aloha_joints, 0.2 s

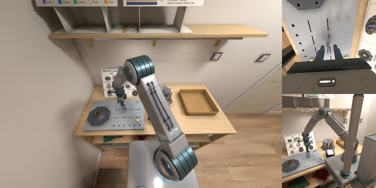R joints -31 44 5 98 -6 38 -51, 496 308 125, 0 0 -100, 100 2 0, 30. Torso joints 603. Base. Head -1 49. Camera 2 150 812, 66 -1 -75, -1 -100 0
[-0.547, 0.765, 0.093, 1.718, -0.104, 0.667, -0.892, 0.27, 0.603, 0.000, 0.000, 0.000, -0.010, 0.850]

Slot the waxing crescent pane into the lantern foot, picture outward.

[-0.548, 0.805, 0.089, 1.719, -0.110, 0.625, -0.888, 0.27, 0.603, 0.000, 0.000, 0.000, -0.010, 0.849]
